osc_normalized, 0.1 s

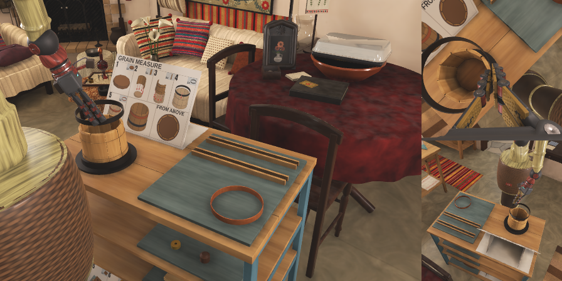R 449 149 204, 28 -26 -92, -67 -74 1, 2. Base. Camera -274 -741 766, 72 46 -51, 53 -85 -1

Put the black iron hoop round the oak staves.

[0.000, -0.003, 0.001, 0.000, 0.000, 0.000, 0.99, 0.000, 0.000, 0.000]
